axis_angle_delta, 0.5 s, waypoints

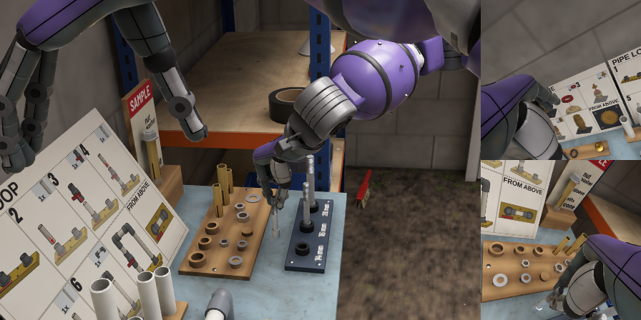R 442 -438 109, 1 -1 -100, 55 -83 1, 0, tips 15 35 124, 17 54 126, 7 45 64, -10 43 57. L 602 4 448, 0 0 -100, -100 0 0, 96, tips 15 12 123, 21 -106 124, 4 -106 125, -13 -107 122. Base. Camera 527 356 597, -4 -89 -45, -99 8 -7

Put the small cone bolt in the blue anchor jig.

right position: -4.1 1.1 -1.2; rotation: 0.48 0.86 -0.20 0.6; thumb: 0.1 0.6 -0.2; index: 0.1 -0.6 -0.2; middle: 0.0 0.1 -0.2; ring: 0.0 0.1 -0.2
left position: 0.0 0.0 0.0; rotation: 0.47 -0.86 0.21 0.1
